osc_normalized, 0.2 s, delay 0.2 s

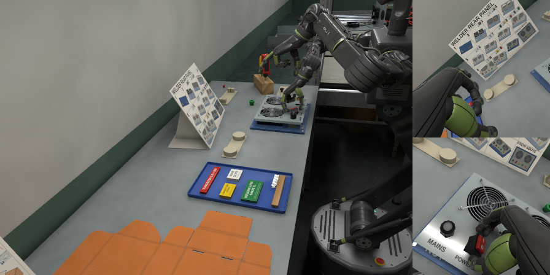R 385 3 74, -22 24 -95, 98 11 -19, 42, tips 14 19 124, 24 75 125, 7 76 125, -9 40 66, -21 39 60. L 403 267 329, -1 -1 -100, -100 1 1, 61, tips 14 -6 125, 19 -31 88, 4 -132 119, -9 -33 67, -19 -34 62. Base. Camera 239 1443 690, 34 -81 -47, -93 -35 -7

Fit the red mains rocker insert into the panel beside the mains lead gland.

[0.000, 0.000, 0.000, 0.000, 0.000, 0.000, 0.31, 0.003, 0.016, 0.000, 0.000, -0.013, 0.000, 0.000, -0.013, -0.001, 0.000, 0.000, 0.000, 0.000, 0.000, 0.000, 0.000, 0.000, 0.000, 0.000, 0.000, 0.000, -0.27, 0.000, 0.000, 0.000, 0.000, 0.000, 0.000, 0.000, 0.000, 0.000, 0.000, 0.000, 0.000, 0.000, 0.000, 0.000, 0.000, 0.000, 0.000]
